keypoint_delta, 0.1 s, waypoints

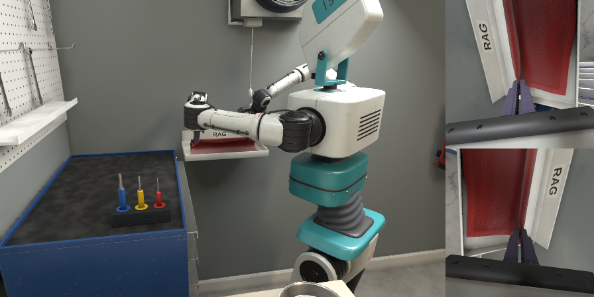R 140 426 1464, -10 83 55, -15 -56 81, 6. L -122 425 1413, -10 83 56, 16 56 -81, 5. Base. Camera 477, 0 32 95, 100 -1 0

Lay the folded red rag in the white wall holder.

R490520529499497507501503497 L491520529497497506499503498 B500500500
